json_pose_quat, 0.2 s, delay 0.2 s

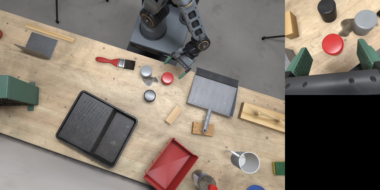R 293 181 110, 69 -37 -62, -48 -88 -1, 94. Camera 629 126 1173, -15 -5 -99, -32 95 0
{"arm": {"position": [0.293, 0.181, 0.110], "rotation": [0.106, 0.871, -0.225, 0.423], "gripper": 0.094}}

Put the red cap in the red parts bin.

{"arm": {"position": [0.307, 0.177, 0.072], "rotation": [0.100, 0.878, -0.218, 0.415]}}
